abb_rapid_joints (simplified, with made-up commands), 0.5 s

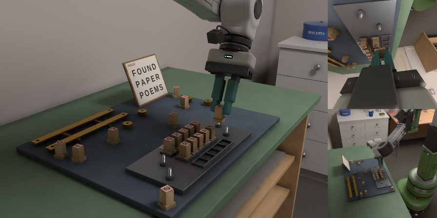R joints -40 83 124 130 -63 -96 -6, 562 13 106, 1 44 -90, -100 2 0, 16. Torso joints 503. Base. Camera 335 718 385, 43 -83 -36, -89 -46 0
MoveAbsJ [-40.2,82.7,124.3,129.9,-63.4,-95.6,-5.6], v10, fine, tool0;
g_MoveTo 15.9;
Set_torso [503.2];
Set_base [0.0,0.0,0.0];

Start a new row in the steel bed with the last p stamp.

MoveAbsJ [-39.8,77.9,130.9,129.5,-53.8,-94.7,-3.2], v100, fine, tool0;
g_MoveTo 0.0;
Set_base [0.0,0.1,0.0];
